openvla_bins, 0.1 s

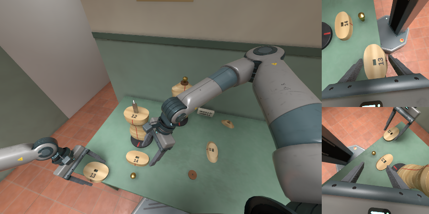R -56 209 498, -39 77 51, -43 -64 64, 86. L -339 341 578, 43 70 58, -26 71 -66, 98. Base. Camera 669, 0 -70 -71

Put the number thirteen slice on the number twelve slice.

128 128 128 128 128 128 171 128 128 128 129 128 128 172 128 128 128
